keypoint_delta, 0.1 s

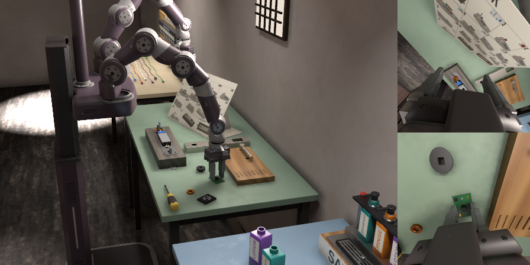R 72 917 1798, 0 100 0, 88 0 48, 32. L -78 624 2363, -1 100 -1, 88 0 -47, 94. Base. Camera 938, 0 38 93, 100 0 0

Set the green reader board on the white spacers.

R498504500502500500502499500 L500500500 B500500500
